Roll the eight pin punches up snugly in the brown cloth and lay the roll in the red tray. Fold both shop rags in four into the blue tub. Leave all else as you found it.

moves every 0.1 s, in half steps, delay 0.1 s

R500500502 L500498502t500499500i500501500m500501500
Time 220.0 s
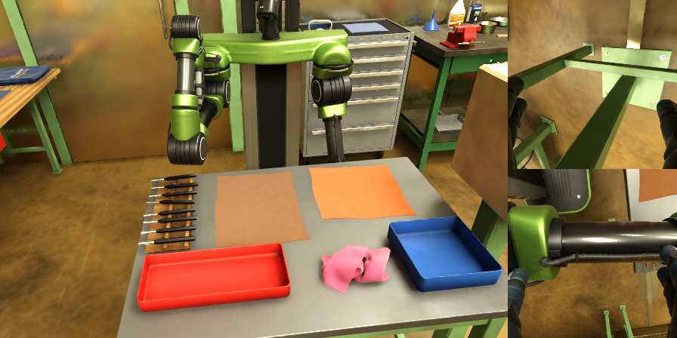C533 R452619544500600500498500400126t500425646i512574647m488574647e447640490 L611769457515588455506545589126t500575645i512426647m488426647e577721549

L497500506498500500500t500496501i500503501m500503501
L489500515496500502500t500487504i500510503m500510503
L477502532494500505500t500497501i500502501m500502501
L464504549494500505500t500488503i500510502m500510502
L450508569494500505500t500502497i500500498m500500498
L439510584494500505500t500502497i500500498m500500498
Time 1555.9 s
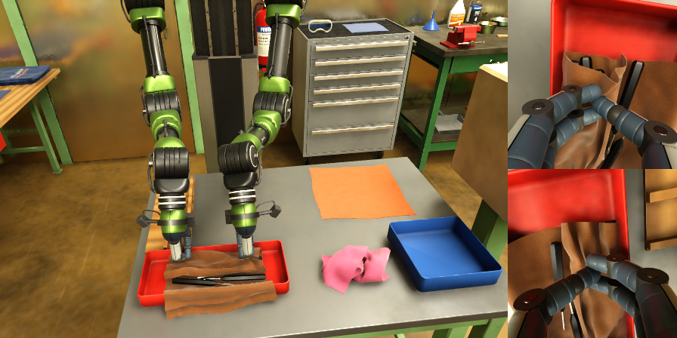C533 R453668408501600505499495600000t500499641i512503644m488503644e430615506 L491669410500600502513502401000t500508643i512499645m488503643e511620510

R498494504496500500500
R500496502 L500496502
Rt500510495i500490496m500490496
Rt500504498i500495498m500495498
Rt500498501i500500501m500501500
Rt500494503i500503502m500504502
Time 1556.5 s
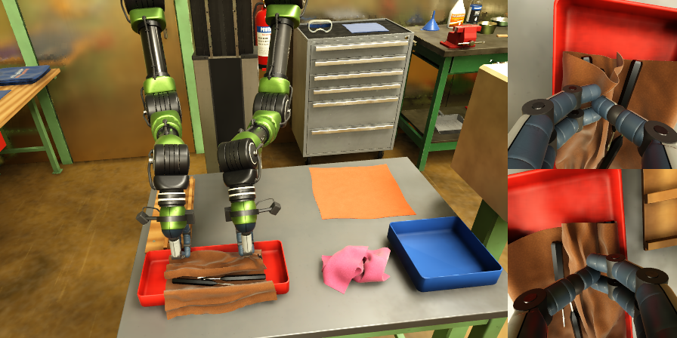C533 R453668408501600503499497600000t500499641i512503644m488503645e430616508 L491668410500600500513500401000t500508643i512499645m488503643e511621511

Ri500503501m500503501
hold
Rt500503499i500498499m500497499
Rt500512494i500490496m500490496
Rt500518489i500485492m500485492
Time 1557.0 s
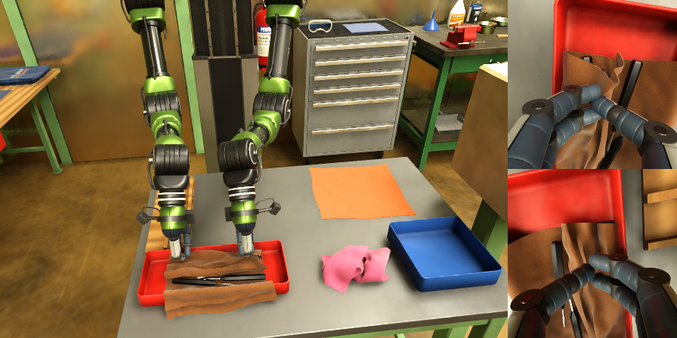C533 R453668408501600503499497600000t500495643i512505646m488505645e430616508 L491668410500600500513500401000t500508643i512499645m488503643e511621511

Rt500513493i500489495m500489495
Rt500505498i500495498m500495498
Rt500499501i500501500m500501500
Rt500495502i500503501m500503501
Rm500503501
Rt500497501
Rt500499501
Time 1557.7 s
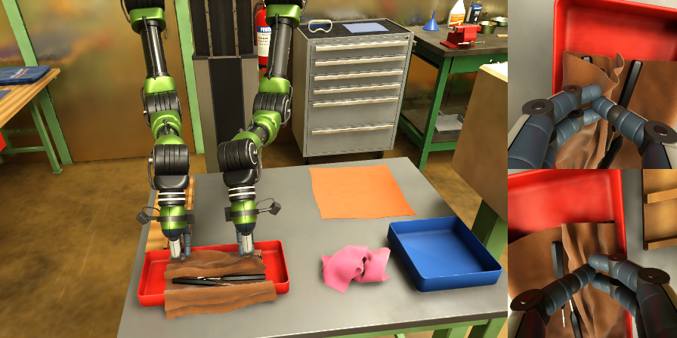C533 R453668408501600503499497600000t500493643i512505646m488506646e430616508 L491668410500600500513500401000t500508643i512499645m488503643e511621511

Rt500508496i500494497m500494497
Rt500516491i500487494m500487494
Rt500518490i500485493m500485493
Rt500511494i500490496m500490496
Rt500504498i500496498m500496498
Rt500498502i500501501m500501501
Rt500495502i500504501m500504501
Ri500503501m500503501
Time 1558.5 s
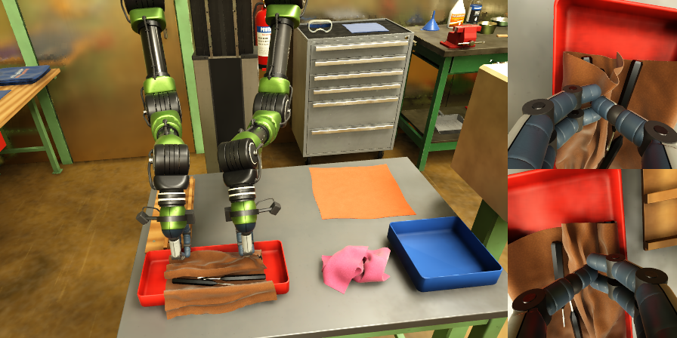C533 R453668408501600503499497600000t500496643i512504645m488504645e430616508 L491668410500600500513500401000t500508643i512500645m488503643e511621511

hold
Rt500501500i500499500m500499500
Rt500510496i500493497m500493497
Rt500517491i500486493m500487493
Rt500517491i500485493m500486493
Rt500509495i500492496m500492496
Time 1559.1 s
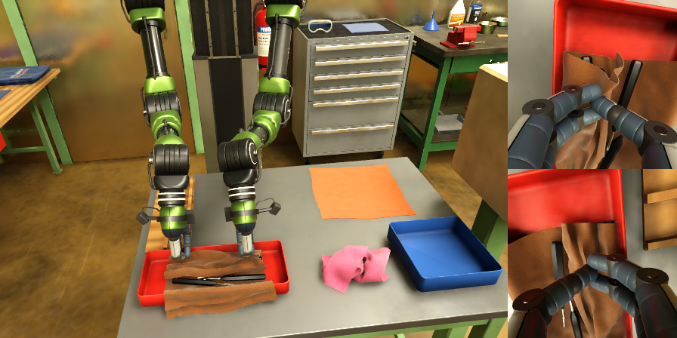C533 R453668408501600503499497600000t500498642i512503645m488504645e430616508 L491668410500600500513500401000t500508643i512500645m488503643e511621511

Rt500501499i500498499m500498499
Rt500495502i500503501m500503501
Ri500503501
hold
Rt500498501m500501501
Rt500502499i500498499m500498500
Rt500511495i500491496m500491496
Rt500518489i500485492m500485492
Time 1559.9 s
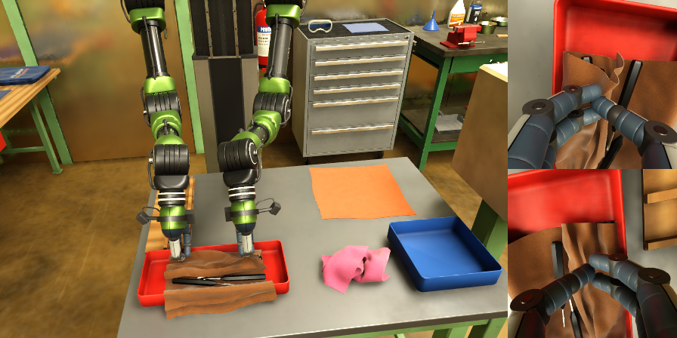C533 R453668408501600503499497600000t500494643i512506646m488506646e430616508 L491668410500600500513500401000t500508643i512500645m488503643e511621511

Rt500514492i500488494m500488494
Rt500506497i500494498m500494498
Rt500499501i500499500m500499500
Rt500495503i500503502m500503502
Rt500496502i500503501m500503501
hold
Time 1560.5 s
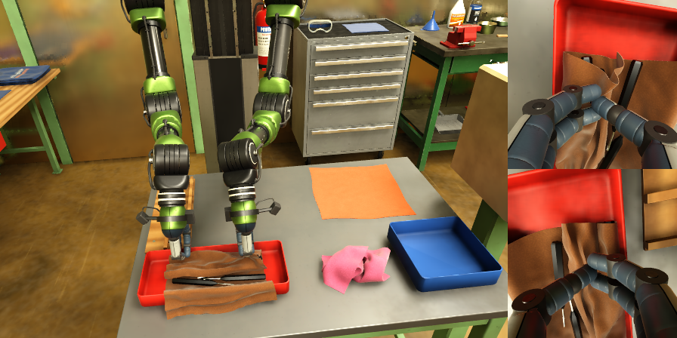C533 R453668408501600503499497600000t500495643i512505646m488505646e430616508 L491668410500600500513500401000t500508643i512500645m488503643e511621511

Ri500501500
Rt500506497i500495498m500495498
Rt500515492i500488494m500488494 L500498502498500500500
R500498502t500518489i500485492m500485492 L500496502
R502498500t500512494i500490495m500490495 L500494504
R504496500t500504498i500496498m500496498 L499490508498500500500
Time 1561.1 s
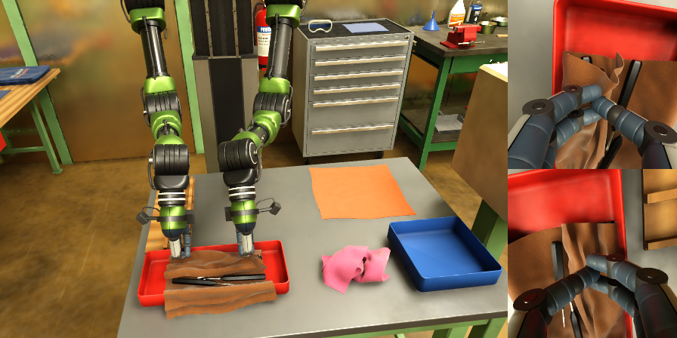C533 R453668408501600503499497600000t500499641i512503644m488503644e430616508 L491668410500600500513500401000t500508643i512500645m488503643e511621511

R506494497t500499501i500499500m500499500 L499486510
R506490497t500497501i500502501m500502501 L499482512
R508490495502500502500t500494502i500505501m500505501 L499478514498500498500
R508488495t500484503i500515502m500515502 L497478514
R510488495t500492502i500507501m500507501 L497476514
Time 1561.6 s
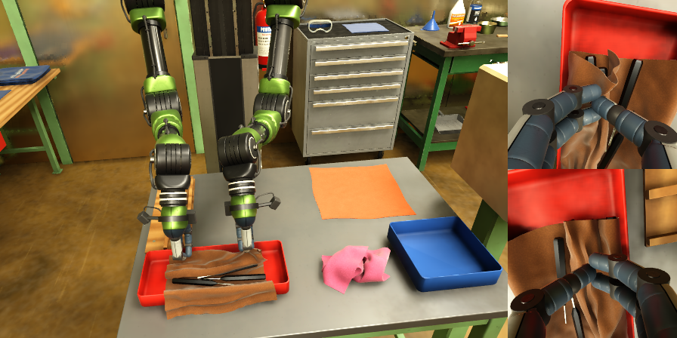C533 R454667407500600503499497600000t500493643i512507646m488507646e430615507 L491665412500600499513499401000t500508643i512500645m488503643e511622513

R508490497t500488501i500511501m500511501 L497476514498500500500
R508492497t500496500i500504500m500504500 L497478512
R506492497t500490500i500510500m500510500 L499482512498500500500
R506492497i500507500m500507500 L499488510498500500500t500483491
Rt500495501i500505500m500505500
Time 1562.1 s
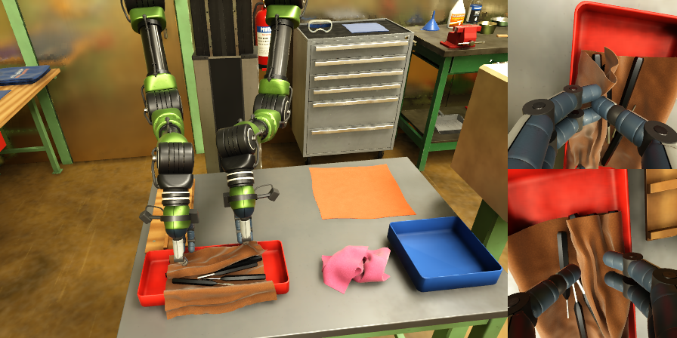C533 R455665406500600504499496600026t500478645i512521647m488521647e432614505 L491661414501600497513497401000t500508643i512500645m488503643e511623515

L500494504
L500496502
hold
hold
hold
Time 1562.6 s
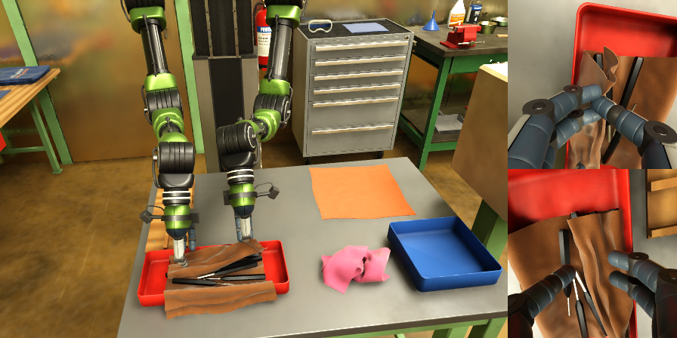C533 R456665406500600504499496600032t500475646i512524647m488524647e432613504 L491660414500600497513497401000t500508643i512500645m488503643e511624515

hold
hold
hold
hold
hold
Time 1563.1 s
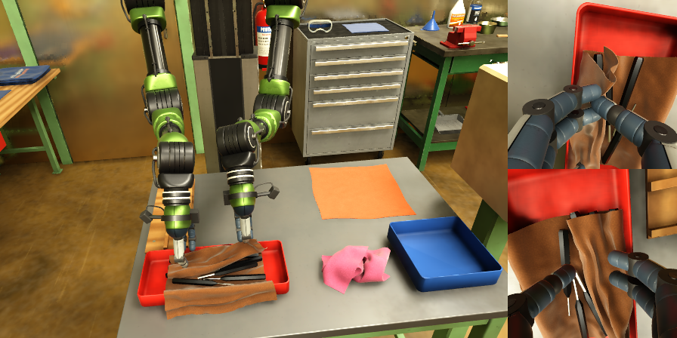C533 R456665406500600504499496600032t500475646i512524647m488524647e432613504 L491660414500600497513497401000t500508643i512500645m488503643e511624515

hold
hold
hold
hold
hold
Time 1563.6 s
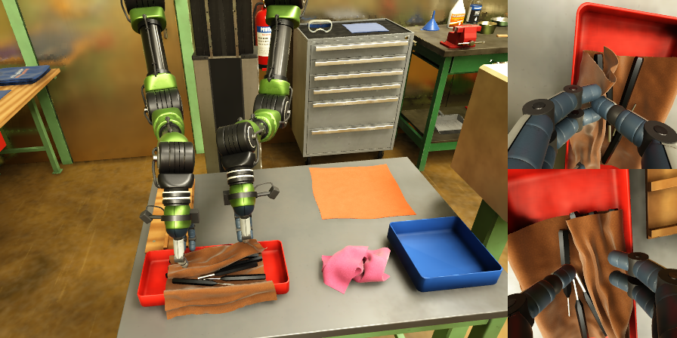C533 R456665406500600504499496600032t500475646i512524647m488524647e432613504 L491660414500600497513497401000t500508643i512500645m488503643e511624515

hold
hold
hold
hold
hold
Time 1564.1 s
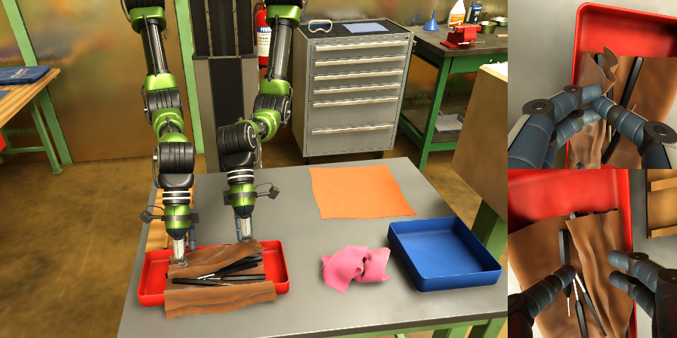C533 R456665406500600504499496600032t500475646i512524647m488524647e432613504 L491660414500600497513497401000t500508643i512500645m488503643e511624515

hold
hold
hold
hold
hold
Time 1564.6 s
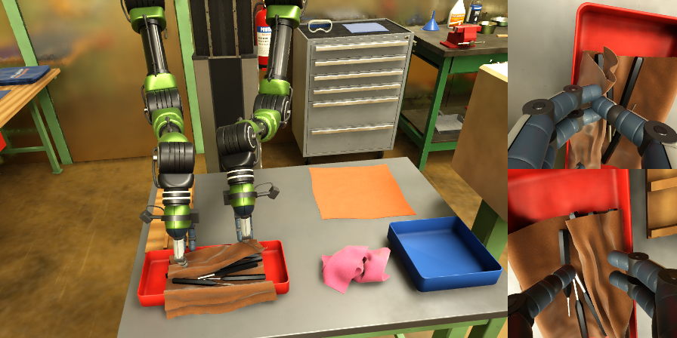C533 R456665406500600504499496600032t500475646i512524647m488524647e432613504 L491660414500600497513497401000t500508643i512500645m488503643e511624515

hold
hold
hold
hold
hold
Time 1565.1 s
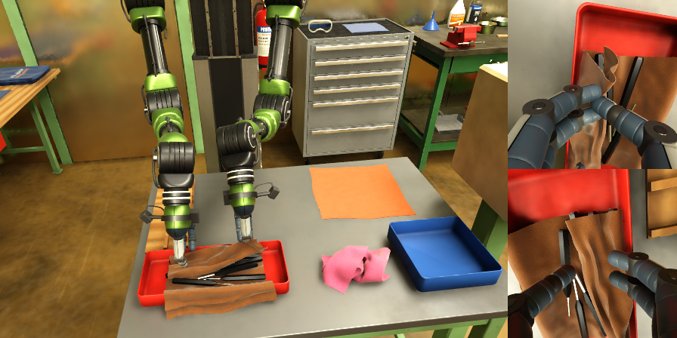C533 R456665406500600504499496600032t500475646i512524647m488524647e432613504 L491660414500600497513497401000t500508643i512500645m488503643e511624515

hold
hold
hold
hold
hold
hold
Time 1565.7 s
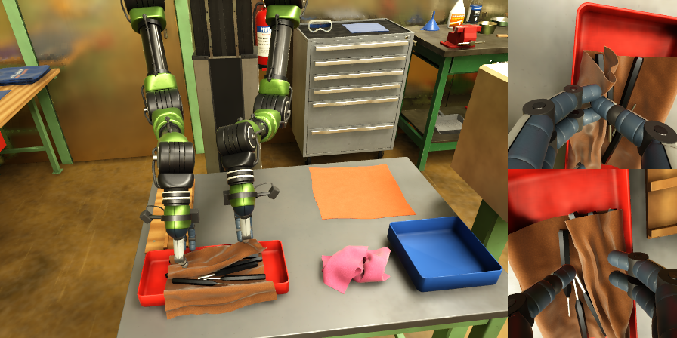C533 R456665406500600504499496600032t500475646i512524647m488524647e432613504 L491660414500600497513497401000t500508643i512500645m488503643e511624515

hold
hold
hold
hold
hold
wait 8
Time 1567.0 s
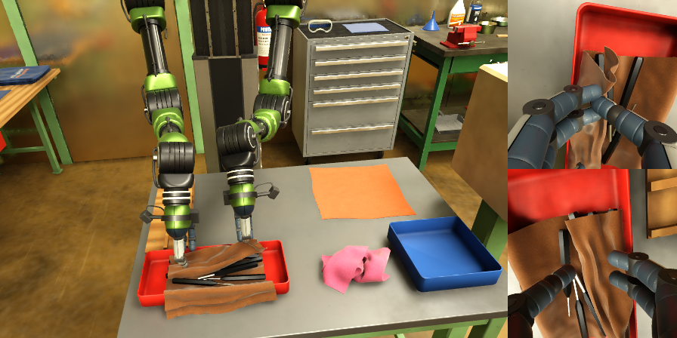C533 R456665406500600504499496600032t500475646i512524647m488524647e432613504 L491660414500600497513497401000t500508643i512500645m488503643e511624515

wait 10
R504502502502500500500t500501500i500499500m500499500
R510506501t500502500
R518512502502500502500
R522516502502500502500i500499500
R522520502i500499500m500499500
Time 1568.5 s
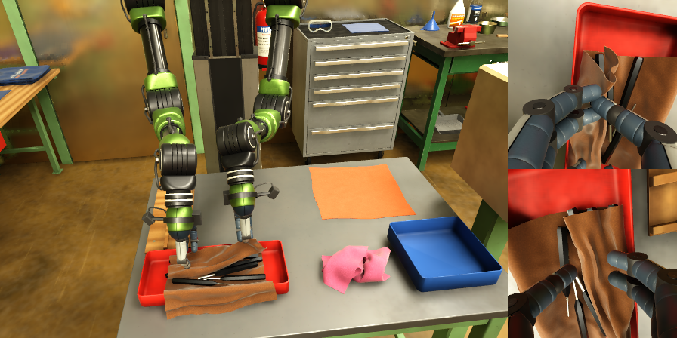C533 R458666405500600505499495600030t500476646i512523647m488523647e433612504 L491660414500600497513497401000t500508643i512500645m488503643e511624515

R518520500504500500500i500499500
R512520501m500499500
R506520501
R500518504
R498518502
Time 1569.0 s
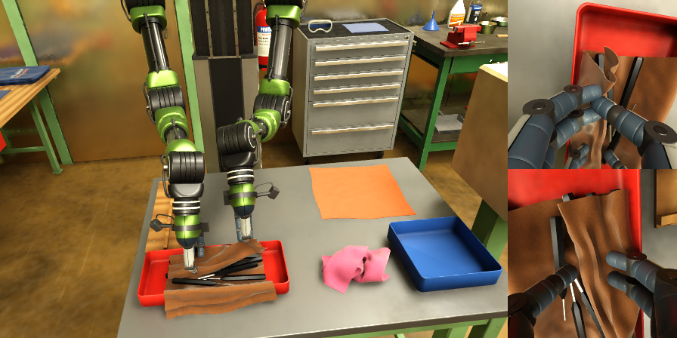C533 R461671405500600507499493600028t500477646i512522647m488522647e435610502 L491660414500600497513497401000t500508643i512500645m488503643e511624515

R498514502
R500512502
hold
hold
hold
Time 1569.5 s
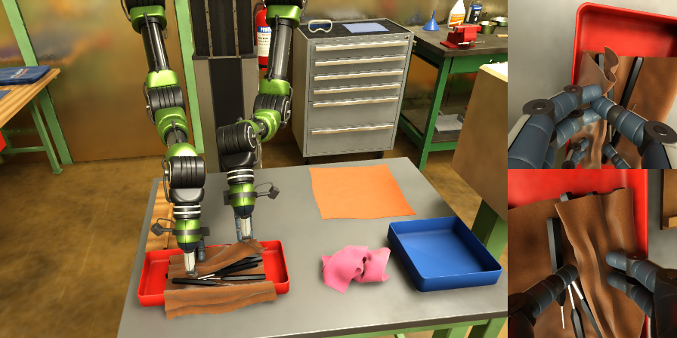C533 R461673405500600507499493600028t500477646i512522647m488522647e435610502 L491660414500600497513497401000t500508643i512500645m488503643e511624515

Rt500502499i500499500
Rt500506498i500497499m500497499
R498498504t500503500i500497500m500497500
Rt500506499i500495499m500495499
Rt500500501i500499500m500499500
hold
Rt500499501
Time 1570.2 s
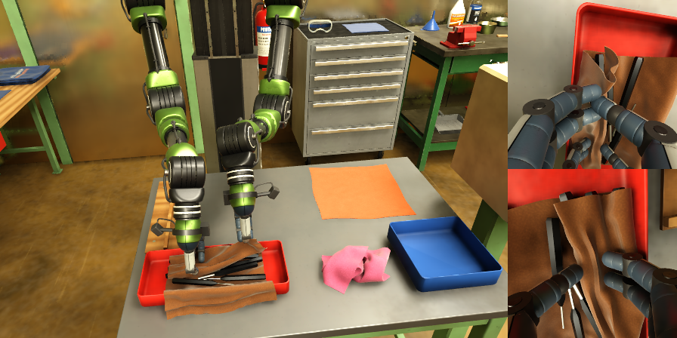C533 R461673406500600507499493600020t500481646i512518646m488519646e435610502 L491660414500600497513497401000t500508643i512500645m488503643e511624515

Rt500505498i500497499m500497499
Rt500511496i500492498m500492498
Rt500502499i500500501m500500501
R500498504t500507498i500495499m500495499
Rt500513494i500490496m500490496
Rt500516493i500486495m500486495
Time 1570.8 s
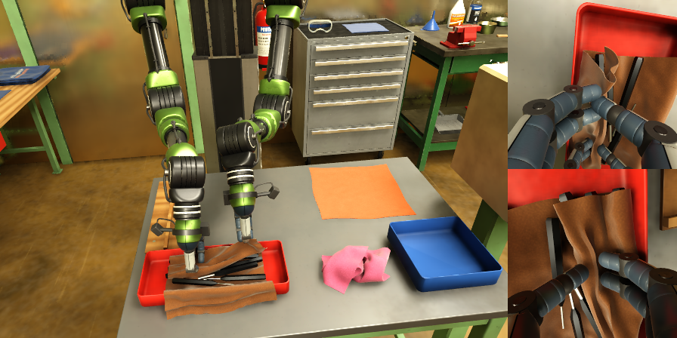C533 R461673406500600507499493600006t500490643i512513645m488513645e435610502 L491660414500600497513497401000t500508643i512500645m488503643e511624515

Rt500514493i500488495m500488495
Rt500509496i500491497m500491497
R498498504
Rt500508496i500492497m500492497
Rt500509496i500491497m500491497
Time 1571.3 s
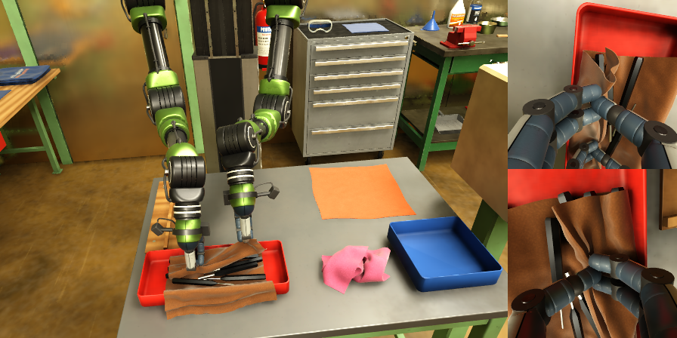C533 R461673406500600507499493600000t500500639i512505643m488505643e435610502 L491660414500600497513497401000t500508643i512500645m488503643e511624515

hold
Rt500510495i500491496m500491496
R500498504t500511495i500490496m500490496
R500494504
R501490506
R499484508t500511494i500489495m500489495
R499478510t500512494i500488495
R497474510
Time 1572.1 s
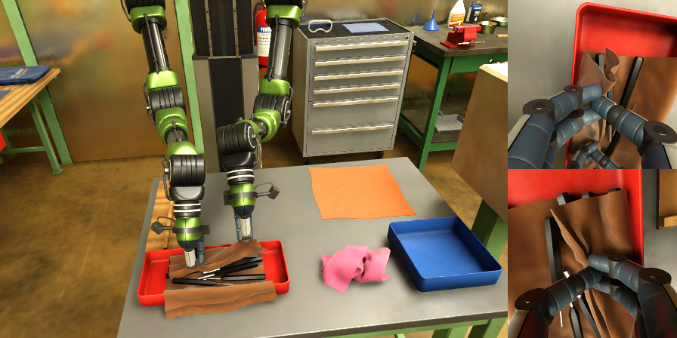C533 R461672406500600507499493600000t500501640i512505644m488505644e434611503 L491660414500600497513497401000t500508643i512500645m488503643e511624515

R499474510i500488494m500488494
R499476510t500512493
R499482508
R499488506
hold
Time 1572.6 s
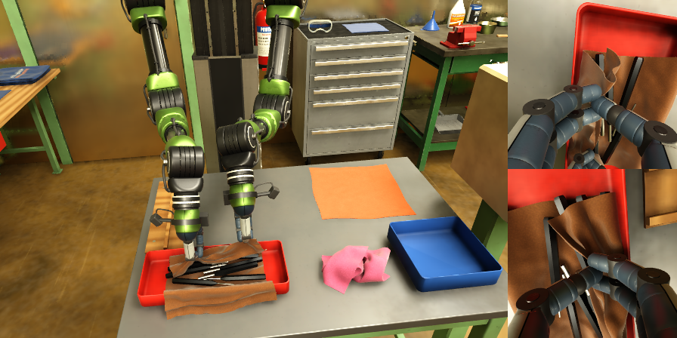C533 R460668408500600507499493600000t500501641i512504644m488505644e434612504 L491660414500600497513497401000t500508643i512500645m488503643e511624515

hold
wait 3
R499492506498500500500 L498498504
R499486510 L499498508
R498476518 L499498512
R496470524498500500500 L497498516
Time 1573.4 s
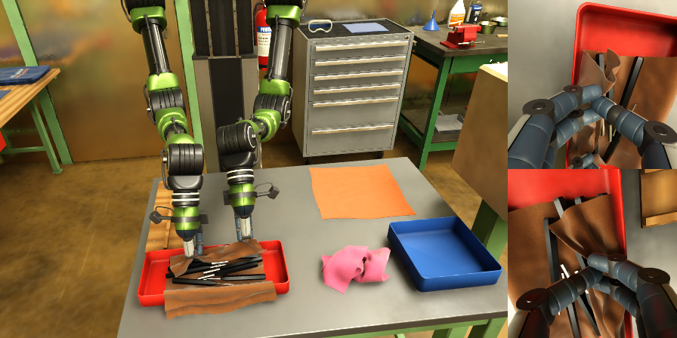C533 R460667408500600507499493600000t500501641i512504644m488505644e434613505 L491660414500600497513497401000t500508643i512500645m488503643e511624516

R495470531496500500500 L498498520
R495476535 L498498522
R495486537 L498502526
R495494539498500498500 L497504530
R494500541i500488494 L497508534
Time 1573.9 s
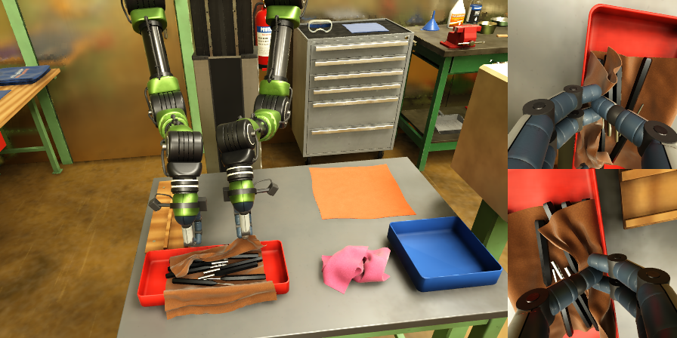C533 R459662414499600504499496600000t500501641i512504644m488504644e433618510 L491660418500600497513497401000t500508643i512500645m488503643e511626518

R494506543498500498500 L495510539
R494506541496500500500 L495512539
R495508539 L495512537
R495510537 L497514532
R497512532498500500500t500510494i500490495m500490495 L498514528
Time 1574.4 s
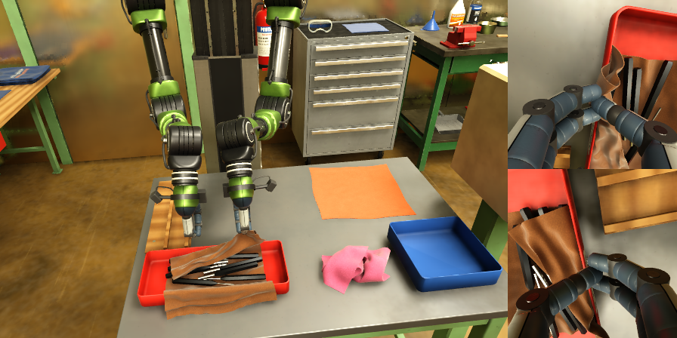C533 R458663421500600502499498600000t500501641i512504644m488504644e431624518 L490662425500600497513497401000t500508643i512500645m488503643e512629524

R496512528t500504498i500495498m500495498 L498516524
R496512524498500498500t500498501i500499500m500499500 L500514522
R498510520498500498500t500493503i500503501m500503501 L500510518
R497506516496500498500i500503501m500503501 L499508514
R499504510t500496502
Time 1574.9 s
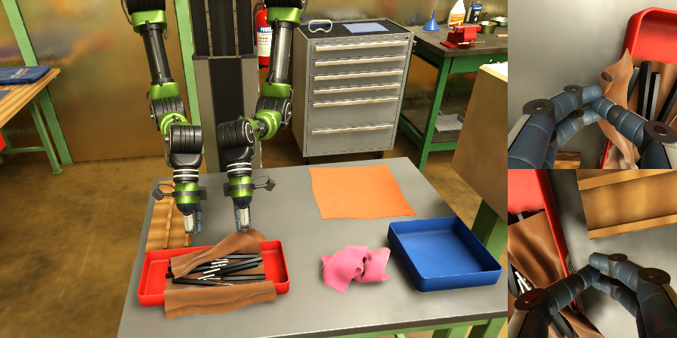C533 R458665426500600501499499600000t500498642i512506645m488506645e429627524 L490666429501600497513497401000t500508643i512500645m488503643e513631529

R501500506498500500500
R500500502t500507497i500494498m500494498
Rt500499501i500499501m500500501
Rt500499502i500498501m500498501
Rt500497502i500501501m500501501
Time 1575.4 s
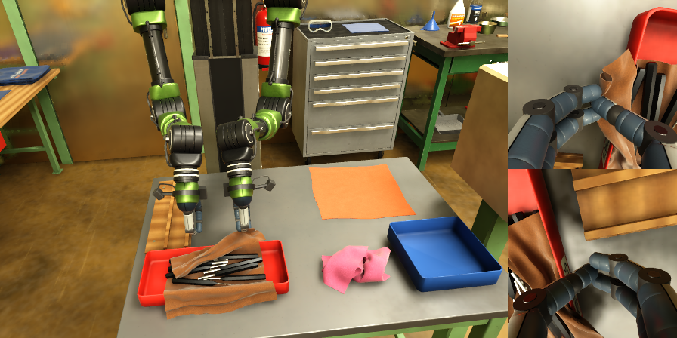C533 R458666427501600500499500600000t500496643i512506646m488506645e429628525 L489666430500600497513497401000t500508643i512500645m488503643e513631530

Rt500505498i500495498m500495498
R500498500t500515492i500488494m500488494
R500496496502500500500t500521488i500483491m500483492
Rt500515491i500487493m500488494
Rt500507496i500493497m500494497
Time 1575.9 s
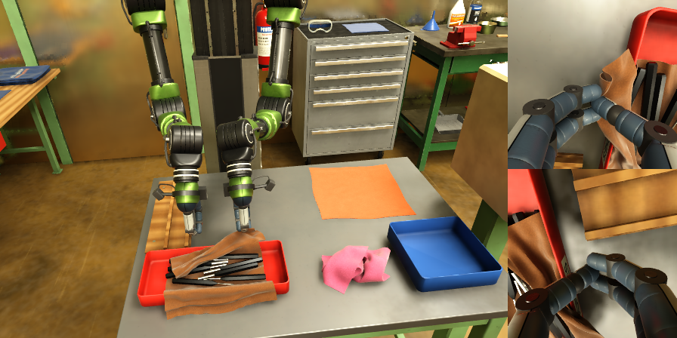C533 R458666427501600500499500600000t500499643i512503645m488503645e429628525 L489666430500600497513497401000t500508643i512500645m488503643e513631530

Rt500500499i500498500m500499500
Rt500497501i500501501m500502501
Ri500501500
R500498500t500497501i500502500m500503501
R500498496502500500500t500496501i500503500m500503501
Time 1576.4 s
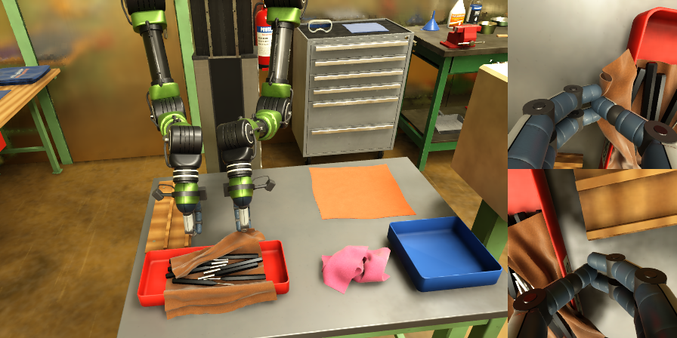C533 R458666427501600501499499600000t500496644i512504646m488505646e429627524 L489666430500600497513497401000t500508643i512500645m488503643e513631530

R501496488504500500500t500487502i500512501m500511501
R500496480t500492502i500506501m500506501
R500494472504500502500t500490500i500510500m500509500
R499494464504500502500t500498500i500502500m500502500
R500492458504500502500t500494500i500507500m500506500
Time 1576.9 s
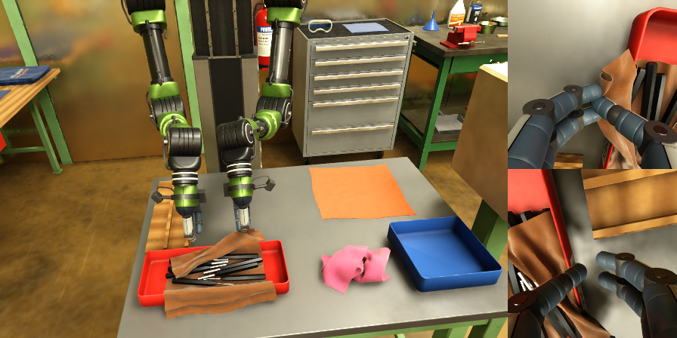C533 R458666424501600503499497600011t500485646i512513647m488513647e430625521 L489666430500600497513497401000t500508643i512500645m488503643e513631530

R500490454504500500500t500498500i500502500m500502500
R500490452504500500500t500495500i500505500m500505500
R500490452504500500500t500499500i500502500m500502500
R500492452504500500500t500496500i500504500m500504500
R500492454504500500500t500499500i500502500m500502500
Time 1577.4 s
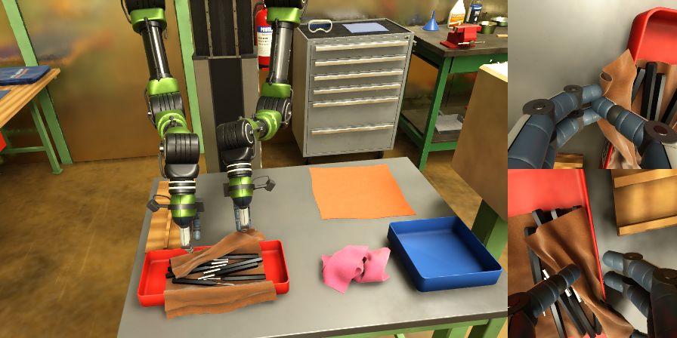C533 R458664415500600506499494600023t500479645i512519647m488519647e432618511 L489666430501600497513497401000t500508643i512500645m488503643e513631530

R500492458504500500500t500497500i500504500m500504500
R501492464i500502500m500502500
R500492472504500500500t500497500i500503500m500503500
R500494480
R499500490m500502500
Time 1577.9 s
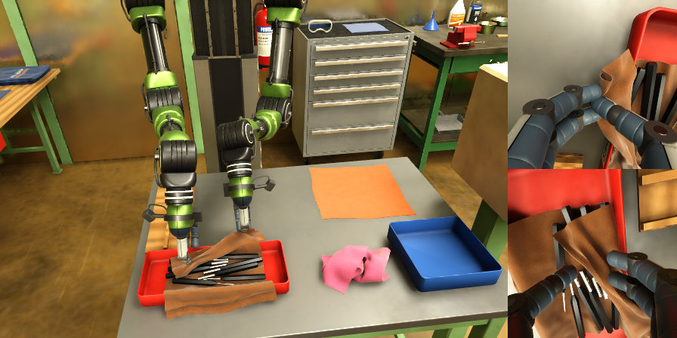C533 R458663406500600509499491600030t500476645i512523647m488523647e433610502 L489666430500600497513497401000t500508643i512500645m488503643e513631530

R500506496
R500516500
R500522502500500500500
R500528502
R500528504
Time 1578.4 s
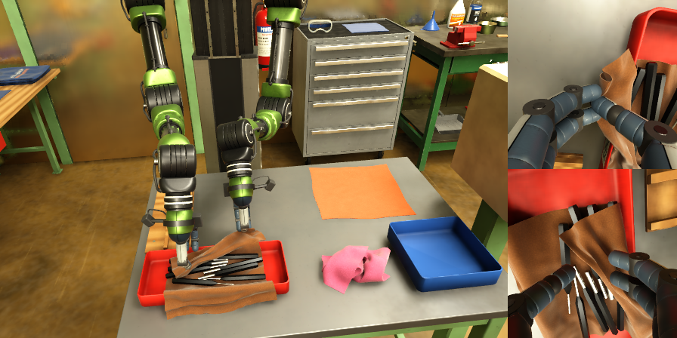C533 R458665404500599511499489599033t500474645i512524647m488525647e434608499 L489666430500600497513497401000t500508643i512500645m488503643e513631530

R500526502
R498522502
R498520502
R498516502
R500512502
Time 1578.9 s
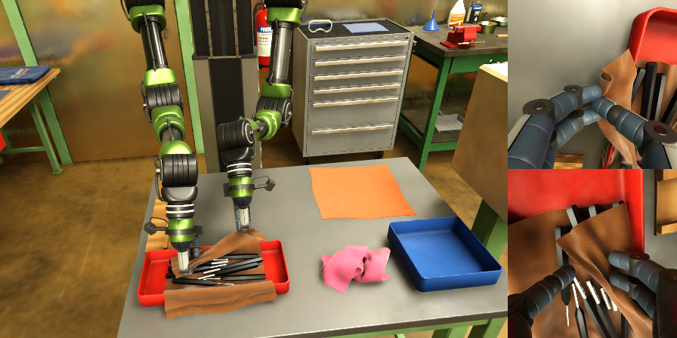C533 R458671404500599511499489599033t500474645i512524647m488525647e434607499 L489666430500600497513497401000t500508643i512500645m488503643e513631530

R500510502
hold
hold
hold
Rt500501500i500499500m500498500
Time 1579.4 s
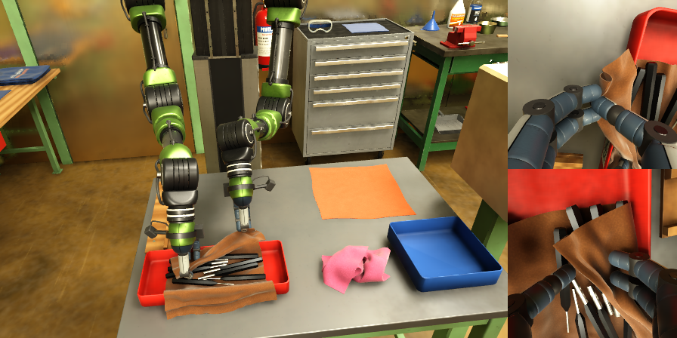C533 R458673404500599511499489599033t500475645i512524647m488525647e434607499 L489666430500600497513497401000t500508643i512500645m488503643e513631530

R498498504t500505499i500496499m500496499
Rt500509497i500493498m500492498
R499498506t500516494i500488496m500487496
Rt500512496i500490497m500490497
Rt500502500i500497500m500498500
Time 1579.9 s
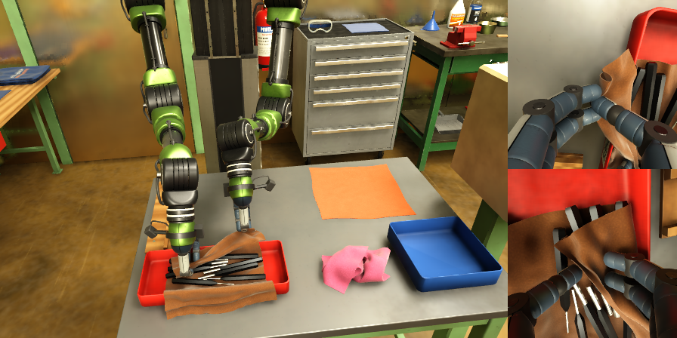C533 R458673404500599511499489599016t500484642i512518645m488517645e434607499 L489666430500600497513497401000t500508643i512500645m488503643e513631530

Rt500496503i500501502
Rm500502502
Rt500497502i500502501m500502501
R500498504t500496502i500503501m500503501
Rt500494502i500505501m500505501
Rt500494501
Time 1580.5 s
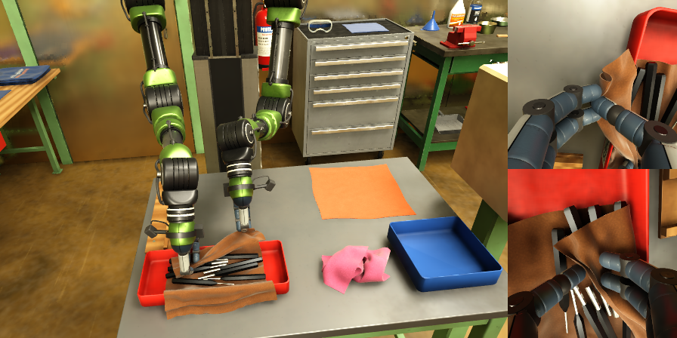C533 R458673405500599511499489599014t500484644i512516645m488516645e434608499 L489666430500600497513497401000t500508643i512500645m488503643e513631530

hold
Rt500500501i500500501m500500501
Rt500504499i500498500m500498500
Rt500510497i500493498m500493498
R500498504t500513495i500490497m500490497
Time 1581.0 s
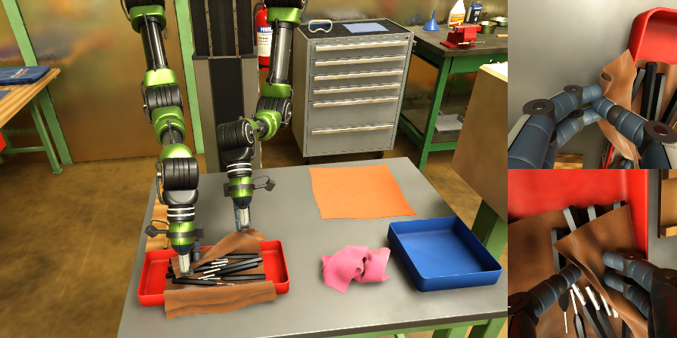C533 R458673405500599511499489599020t500481645i512518646m488518646e434608500 L489666430500600497513497401000t500508643i512500645m488503643e513631530

Rt500508497i500494498m500494498
Rt500503500
R498498504t500498502i500501501m500500501
Rm500501501
R498498504t500497501i500502501m500502501
R499498506t500500502i500499501m500498501
R501496506
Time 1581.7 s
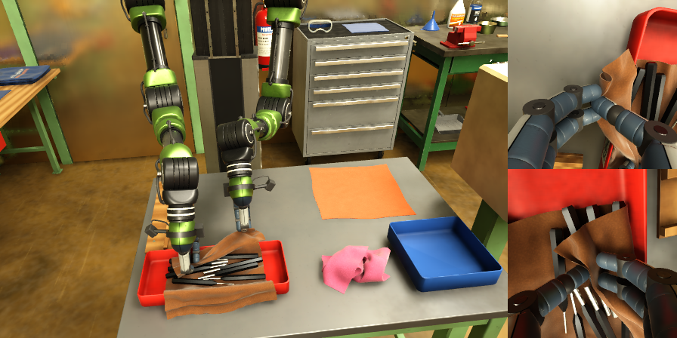C533 R458673405500599511499489599007t500488644i512513645m488512645e433608500 L489666430500600497513497401000t500508643i512500645m488503643e513631530

R501494508i500498501
Rt500504501i500497501m500496501
R501494506t500504500i500496500
R499496506t500505500i500495500m500495500
Rt500505500i500495500m500494500
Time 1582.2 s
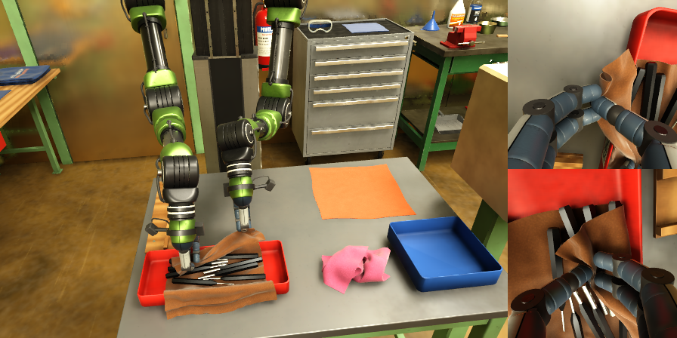C533 R458672406500599511499489599000t500492646i512509646m488508647e433609501 L489666430500600497513497401000t500508643i512500645m488503643e513631530

Rt500505500i500495500m500494500
Rt500506499i500494499m500493499
R500492504t500502499i500493499
R499488506t500509496i500493497m500492496
R499482510t500519490i500487493m500485492
